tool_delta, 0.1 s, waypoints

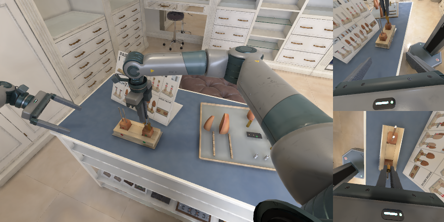R -101 530 466, 1 100 -1, 36 1 93, 13. L -425 547 474, 79 62 2, 2 0 -100, 128. Base. Head -19 46. Camera 681, 0 72 69, 100 0 0

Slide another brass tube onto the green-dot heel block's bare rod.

R500500519499501500494 L500500500500500500500 B500500500
